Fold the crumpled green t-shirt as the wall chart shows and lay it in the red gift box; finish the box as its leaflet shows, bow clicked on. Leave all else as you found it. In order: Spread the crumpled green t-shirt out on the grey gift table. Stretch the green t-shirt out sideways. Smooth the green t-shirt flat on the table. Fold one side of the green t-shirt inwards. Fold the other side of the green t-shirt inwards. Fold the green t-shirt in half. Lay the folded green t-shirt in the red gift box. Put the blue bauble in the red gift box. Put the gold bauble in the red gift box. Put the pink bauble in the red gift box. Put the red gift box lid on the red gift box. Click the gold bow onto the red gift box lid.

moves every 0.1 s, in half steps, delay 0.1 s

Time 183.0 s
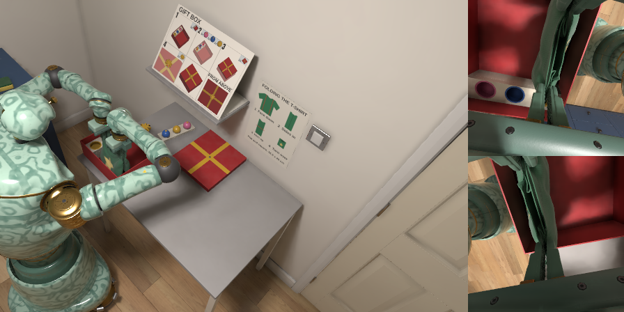C551 R438797469497600496567505574005e487739417 L417798488497600497433495426006e360755531

R519516520497500503500 L521516520496500501500
R517518521497500503500 L519518520496500501500
R517518521497500503500 L517518521497500503500
R516520519 L519518520
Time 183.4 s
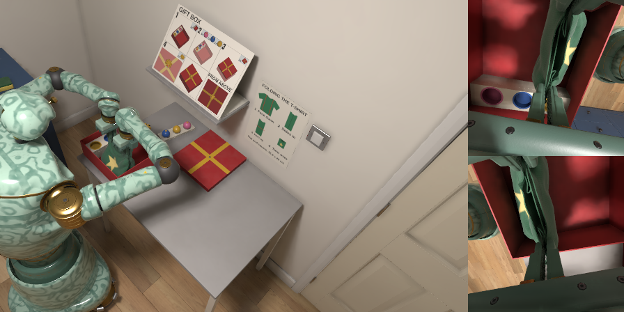C551 R443801473494600494567509574005e487744419 L421802493494600494433492426006e361756531

R518520519499500503500 L518518519498500501500
R518520519497500503500 L516520519496500501500
R516520519 L516522519496500501500
R516522519498500501500 L516522517498500501500
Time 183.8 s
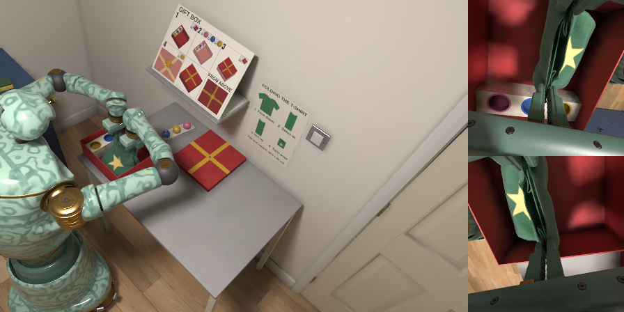C551 R447806478492599492566511574005e486748420 L425807498493599492434489426006e362758530

R516522517498500501500 L516522517499500503500
R514524518499500503500 L516522517
R516524517499502503500 L516524517496500501500
R515524516496502501500 L516524517
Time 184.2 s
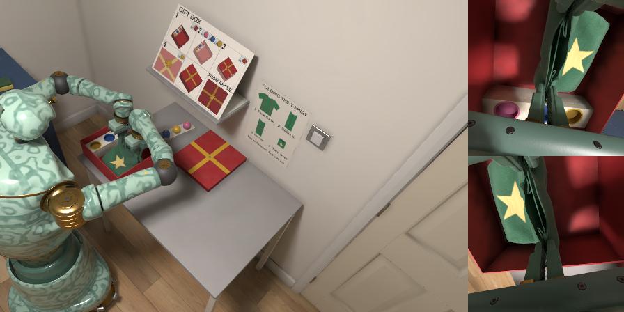C551 R451811482491599490566513574005e484752423 L429812502491599490434486426006e364760529

R513526516496500501500 L515524516498500501500
R513526516 L515524516499500503500
R512526514499500503500 L515526516
R512526514 L514528514498500501500
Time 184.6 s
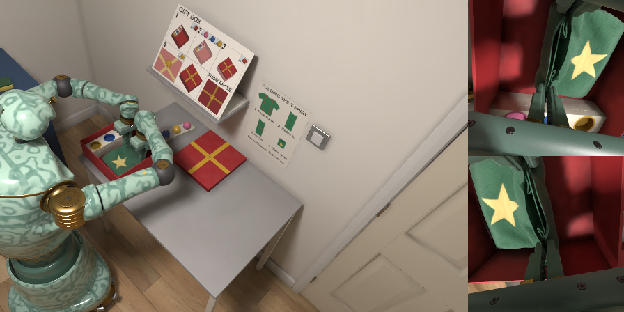C551 R454817486489599488566516573005e482756425 L433818505489599489434484426006e367762527

R512528514498500501500 L512528514498500501500
R512526513498500501500 L510526513498500501500
R508524510 L511524511
R507518508 L507518508
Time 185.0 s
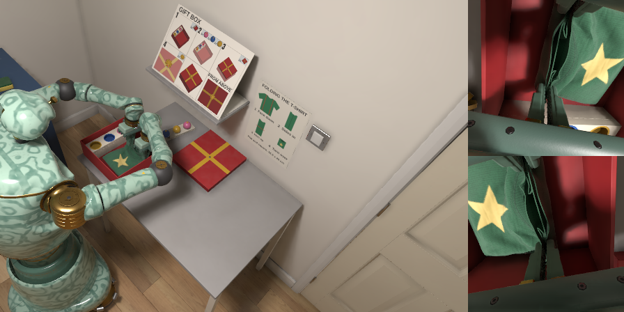C551 R456823489488598487566518573005e480761427 L435824509488598487434483427006e369765525

R506514504 L504512505
R501506502
hold
hold
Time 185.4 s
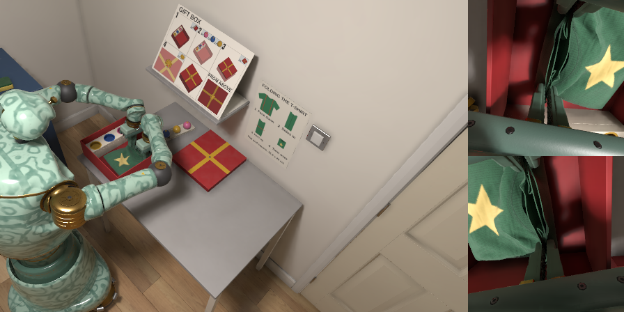C551 R457825490489598487566517573005e479762428 L436826509489599487434483427006e370766524

hold
L500500500
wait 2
R503504503502500499500 L503502501
R506508504 L506506504502502499500
R503506503502502499500 L504506505
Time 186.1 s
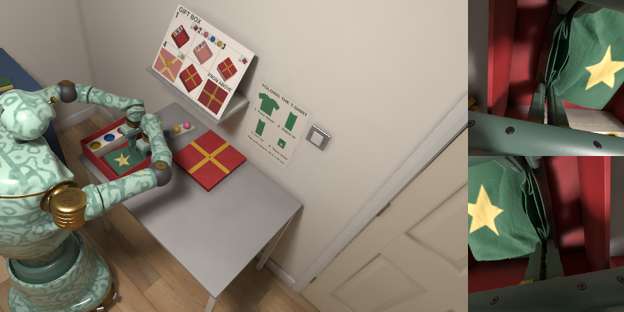C551 R458826490489599488566516574005e479763428 L436827510489599487434483427006e370766524

L501502502502500499500
hold
hold
hold
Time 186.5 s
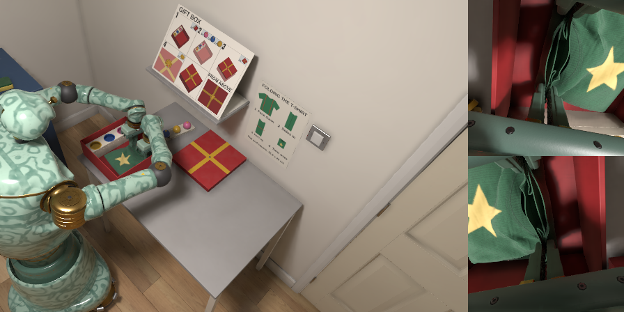C551 R458826490489599489566516573005e479763428 L437827510489599489434484427006e370766524

R503498501502498499514 L501500502501500497513
R503498503503498497500 L501498504502498495500
R503498503
hold
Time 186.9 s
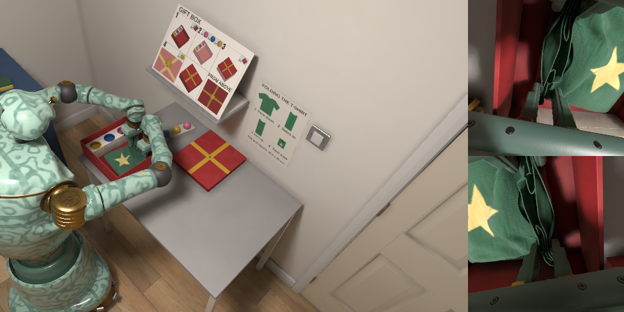C551 R459826491491599490566514574019e479763428 L437827511491599489434486426019e369767524

hold
hold
hold
R501498502504500499500 L503500503502502499500
R505498507507500495500 L507498506505502496500
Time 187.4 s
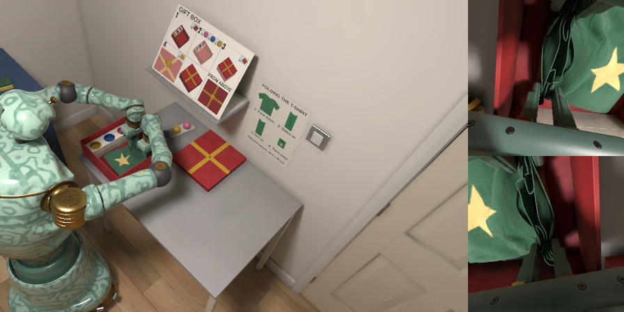C551 R459826491491599490566514574019e479763427 L437827511491599490434487426019e370767524

R508498510508500493500 L509496511508500493500
R510494513510500492500 L510494515511500491500
R512488514511500491500 L512490514511500491500
R512484513510502492500 L512484513510500492500
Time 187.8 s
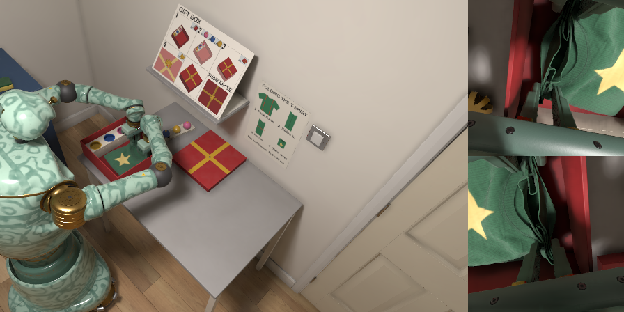C551 R461826494496600497566505575019e480762427 L440826514497600496433495426019e369766525

R507482508506500493500 L507480508
R501480504 L501480504
R500478500 L500478500502500499500
R499476498 L499478498
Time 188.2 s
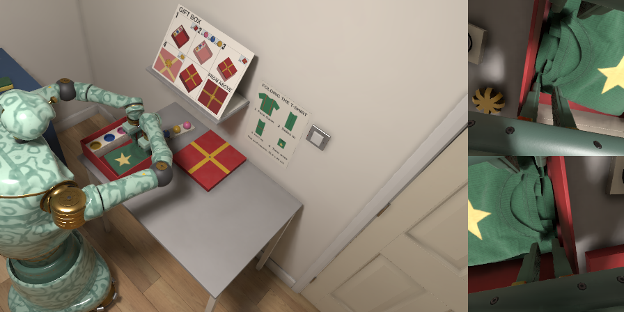C551 R462822495500600500566500575019e481760427 L441822515500600500433499426019e369764525

R500476500 L499476498
R500476500 L500476500
R497478499 L498478501
R499478498 L497478499
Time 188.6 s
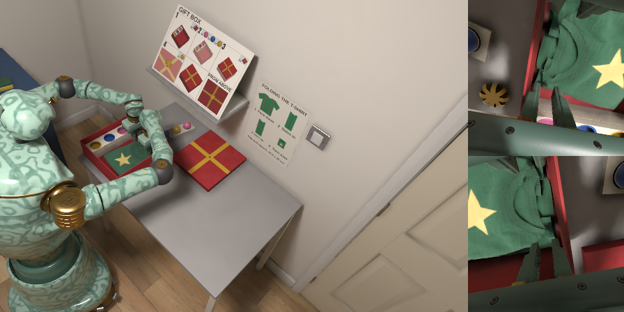C551 R462817495500600500567500575019e481756427 L441818515500600500433500426019e369761526

R497478499 L499476496
R497478497 L499478496
R499476496 L497478497
R499476496 L497476497
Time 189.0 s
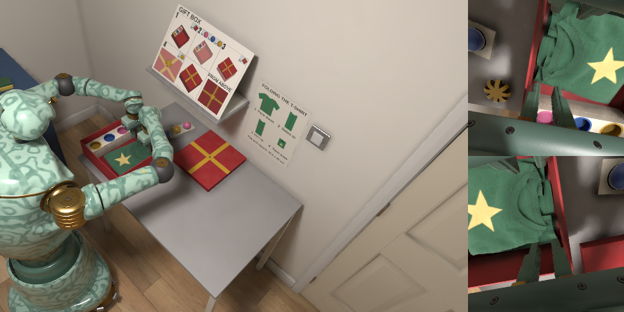C551 R462812495500600500567500575019e482753426 L441813515500600500433500426019e369758527

R497478497 L499476496
R497478497 L499478496
R497478497 L497478497
R499478496 L497478497
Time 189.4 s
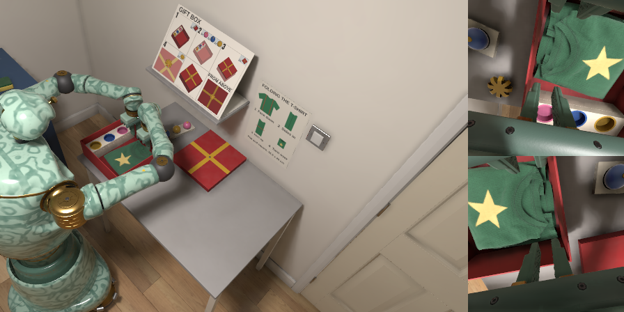C551 R462807495500600500567500575019e482750426 L441808514500600500433500426019e369755527

R499478496 L497478497
R497478497 L497478497
R497478497 L496478495
R496478495 L496478495
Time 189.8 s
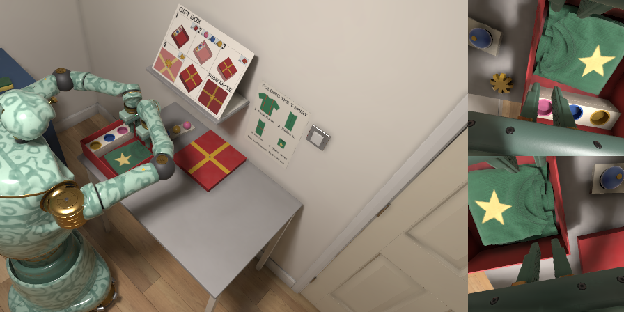C551 R461802494500600500567500575019e482747426 L440803514500600500433500426019e368752527

R496478495 L497478497
R496480495 L497480497
R497486497 L497486497
R499490498 L497490497
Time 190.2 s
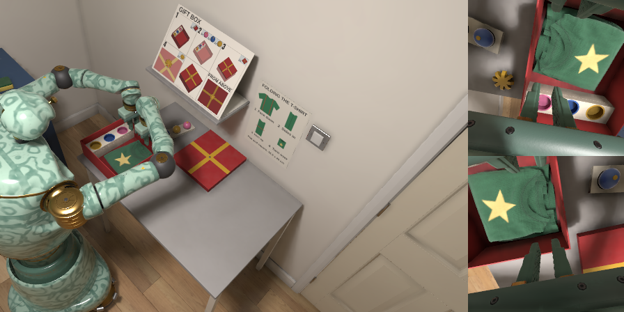C551 R460798493500600500567500575019e482745425 L439799513500600500433500426019e368750528

R499494498
hold
hold
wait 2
L497498499 B500499500
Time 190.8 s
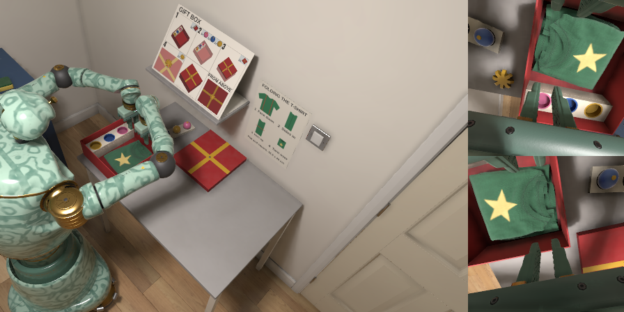C551 R460797493500600500567500575019e482744425 L439798513500600500433500426019e368749528

L496498500 B501498500
L494498500 B501497500
L493500503 B501497500
L491500504 B501496500
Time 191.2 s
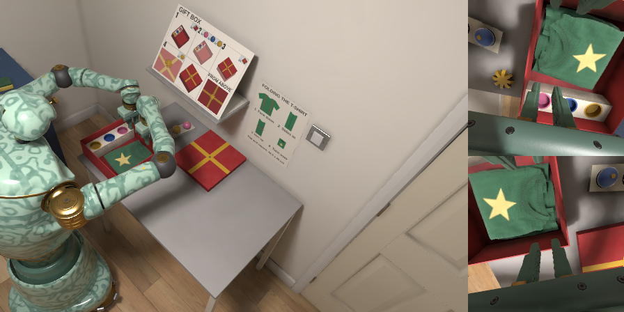C551 R462797493500600500567500575019e483744425 L439798513500600500433500426019e368749528

L488498503 B502495500
L488498503 B502494500
L487498505 B502493500
L485498506 B503492500
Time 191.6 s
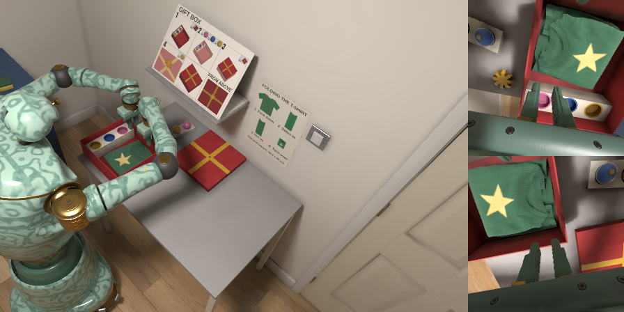C551 R464797492500600500567500575019e486744424 L439798513500600500433500426019e368749528

L483498505 B503491500
L481500507 B503490500
L479500506 B504490501
L477500507 B504490501
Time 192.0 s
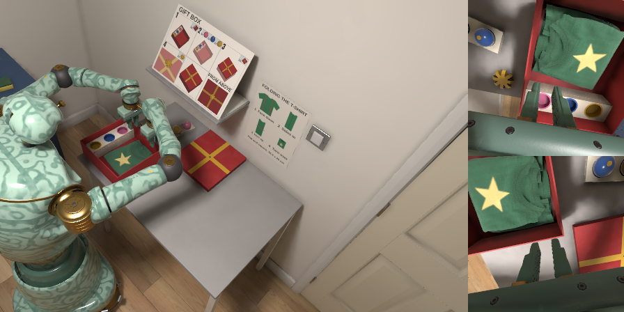C551 R468797490500600500566500575019e490744422 L439798513500600500433500426019e368749528

L478500509 B504489500
L478498509 B504488500
L477498507 B504487500
L473500509 B504487500
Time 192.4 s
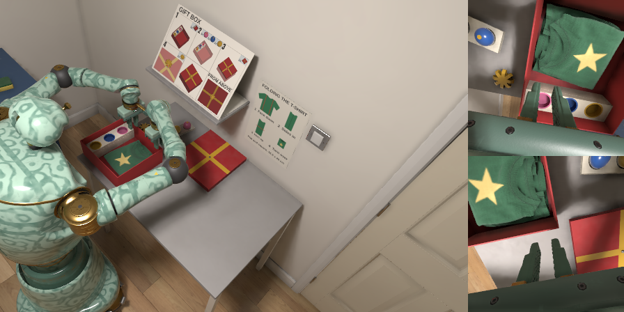C551 R473797488500600500566500575019e495744420 L439798513500600500433500426019e368750528

L471500509 B504486500
L472498511 B505486500
L472498511 B505486500
L472500511 B505485500
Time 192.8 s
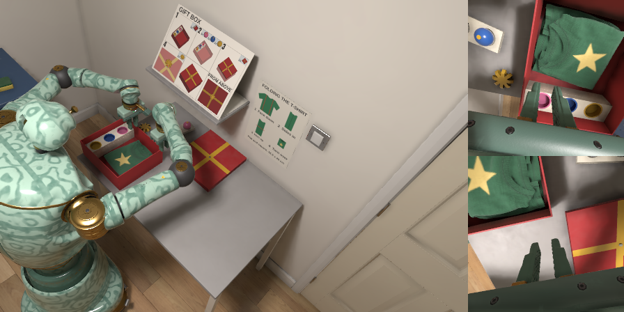C551 R479797485500600500566500575019e501744417 L439798513500600500433500426019e368750527

L470500510 B505485501
L470498510 B505485501
L468498511 B505484500
L468498513 B506484500
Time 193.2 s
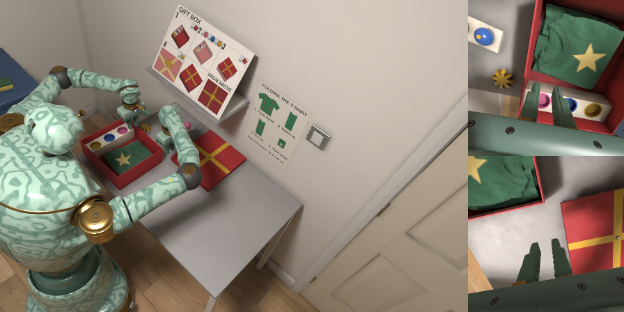C551 R486797483500600500566500575019e508744415 L439798513500600500433500426019e367750526

L470500512 B506484500
L468500513 B505484500
L468498511500502500500 B505484501
L470498510 B505484501
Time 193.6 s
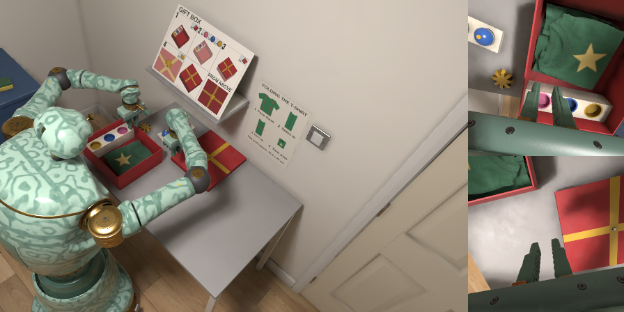C551 R493797480500600500566500575019e515744412 L439798513500600500433500426019e367750524

L468500513 B506484500
L470500512 B506485500
L470498512 B505485500
L470498510 B505485500
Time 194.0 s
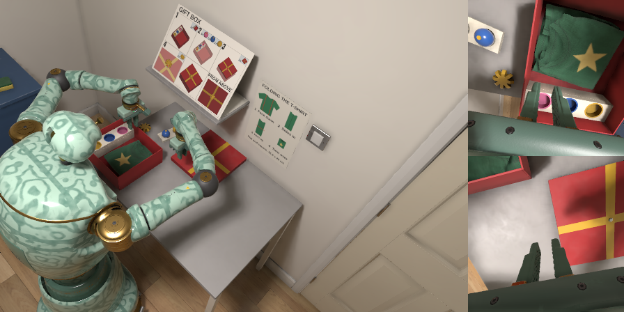C551 R500797477500600500566500575019e522744409 L439798514500600500433500426019e366750521

L470498510 B505485500
L472500511 B505485500
L472500511 B505485500
L473498509 B505486501
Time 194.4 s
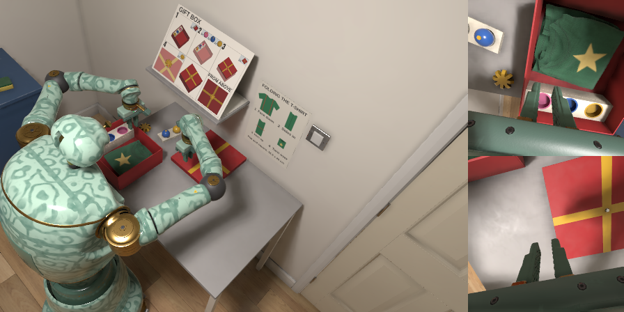C551 R506797474500600500566500575019e528744406 L439798513500600500433500426019e366750518

L473498509 B504487501
L474500510 B504487500
L475500508 B504488500
L479498506 B504489500
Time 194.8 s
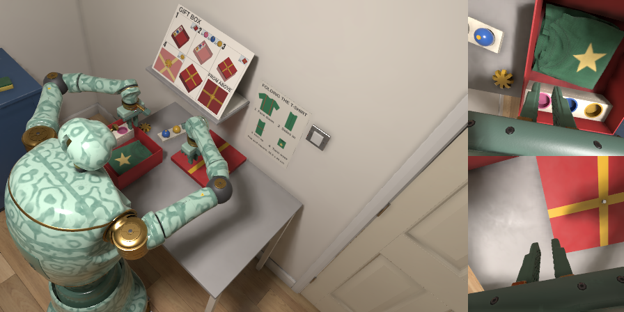C551 R511797472500600500566500575019e534744404 L439798513500600500433500426019e366749515

L478498509 B504489500
L480500508 B504489500
L481500506 B503490500
L483498505 B503491500
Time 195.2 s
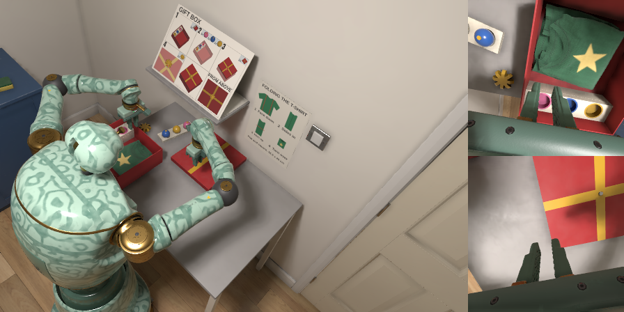C551 R516797470500600500566500575019e538744402 L439798513500600500433500426019e366749512

L483498505 B503492501
L485500506 B502493501
L487500505 B502494500
L488498503 B502494500
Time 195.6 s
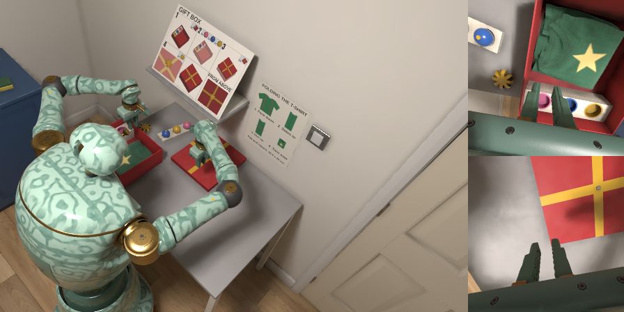C551 R519797469500600500566500575019e541744401 L439798513500600500433500426019e366749510

L490498502 B502495500
L493498503 B501496500
L494500502 B501497500
L494500500 B501498500
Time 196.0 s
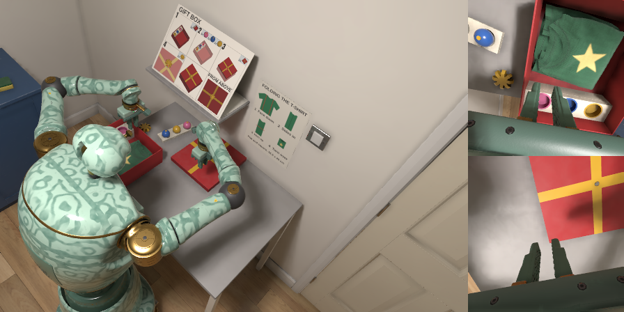C551 R521797468500600500566500575019e543744400 L439798513500600500433500426019e366749508

hold
hold
hold
L503500501502506499500
L506500504502512499503
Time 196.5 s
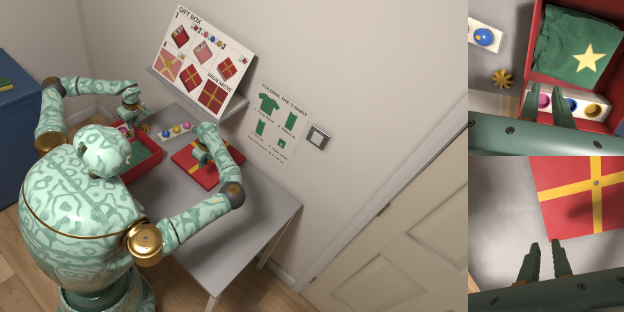C551 R521797468500600500566500575019e544744400 L439798513500600500432500426019e366749508

L507502508504520499500
L511504511505528496503
L514504514505532496500
L516504513506534498503
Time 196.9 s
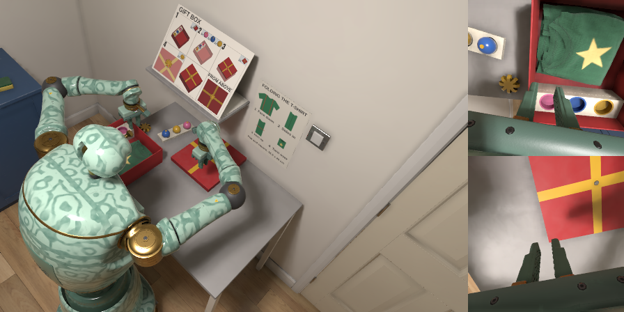C551 R521797468500600500566500575019e544744400 L441799516502600503421503439025e368749509

L516506513505534496500
L516506513505534496500
L516506513505534496500
L516506513507534495505
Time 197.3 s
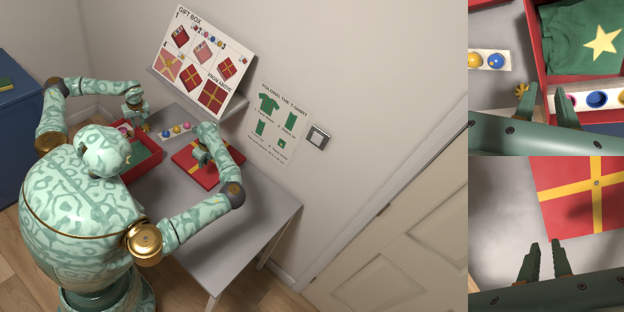C551 R521797468500600500566500575019e544744400 L445800519505600505407507463028e369750509

L516508513507534497500
L516508513506532498503
L516506513505534496500
L515506511505534496500
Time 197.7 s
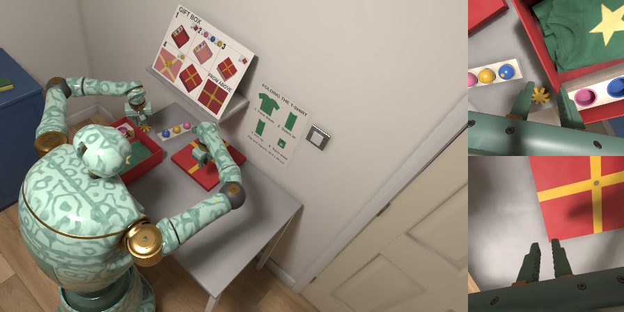C551 R521797468500600500566500575019e544744400 L449802522509599507401510488036e371750510

L515508511507534495500
L516508513507534495505
L516508513507532497500
L516510513507532497500
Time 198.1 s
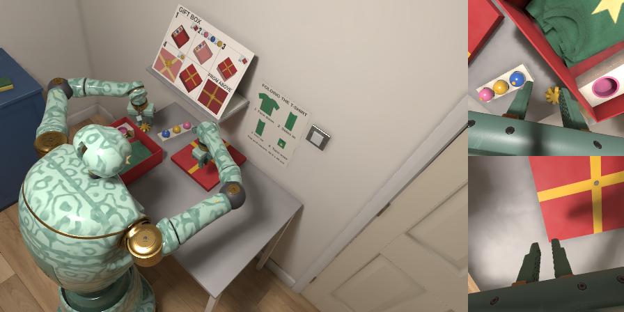C551 R521797468500600500566500575019e544744400 L452804525514599509402513515041e372751510

L516510513507534497500
L518510512510534498504
L518510512510532498500
L516510513509532496500
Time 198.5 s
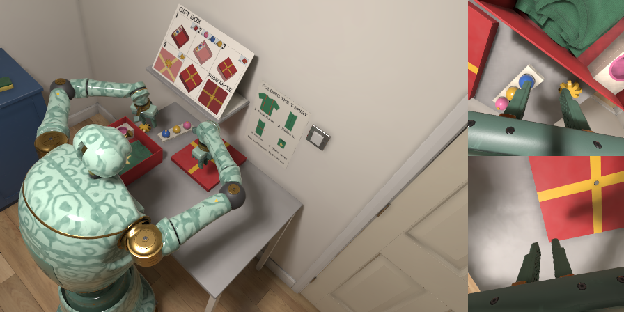C551 R521797468500600500566500575019e544744400 L456807528518598511410512541045e374752510

L517510510509534496500
L517512510510534498504
L518514512510532498500
L518514512510532498500
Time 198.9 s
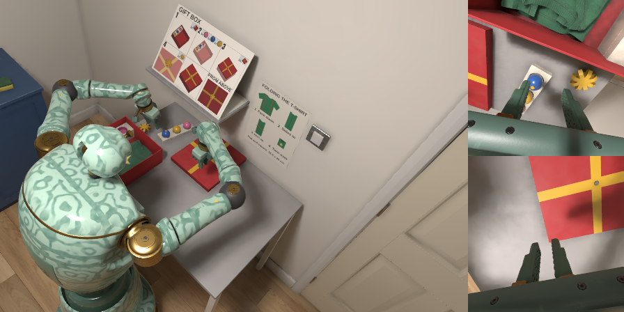C551 R521797468500600500566500575019e544744400 L460810530523597512424510564049e376753511

L516512513509534496500e507500501
L517512510509534496504
L517514510510532498500
L519516510510532498500
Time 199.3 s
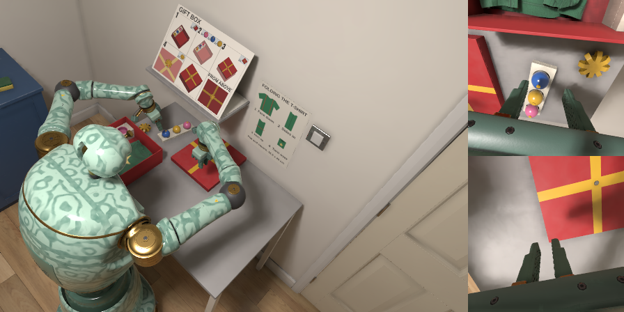C551 R521797468500600500566500575019e544744400 L464813533528595512443506582053e378754511

L517514510509530496500
L514512509507528497503
L511508506506522498500
L508506503504516499500
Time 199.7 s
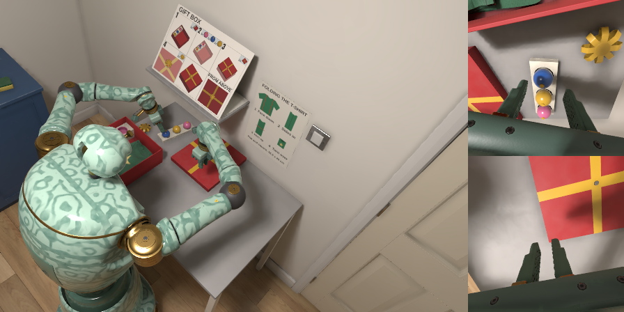C551 R521797468500600500566500575019e544744400 L468817535532594511463501593056e380756511

hold
L500498500502502499500
L500498500
hold
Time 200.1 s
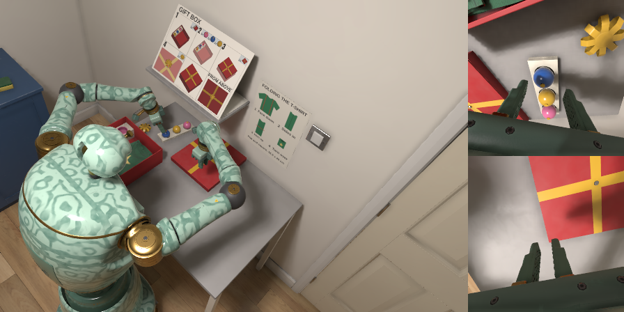C551 R521797468500600500566500575019e544744400 L469817536533594511468500595056e381756511

hold
hold
L501504497
L504510499
L506516500
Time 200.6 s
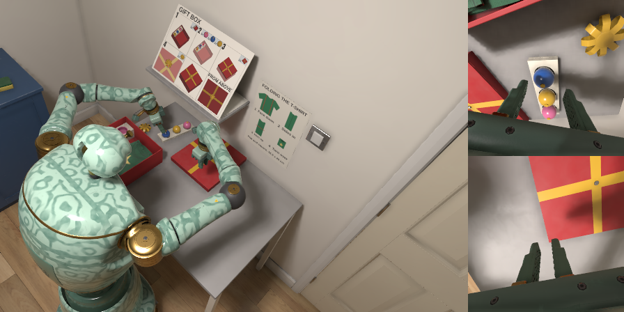C551 R521797468500600500566500575019e544744400 L469819536533594511468500595056e381757511

L508520499501498502497
L511524500
L511526500500500500500
L509526501
